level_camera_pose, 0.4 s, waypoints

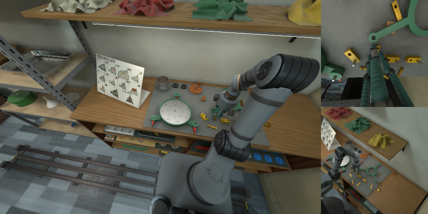R 384 641 397, -1 100 0, 79 1 61, 31. Base. Camera 675, 0 81 59, 100 0 0
R596660349499600500579501561031 B500500500

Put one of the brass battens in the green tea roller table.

R596662349500600500579500561031
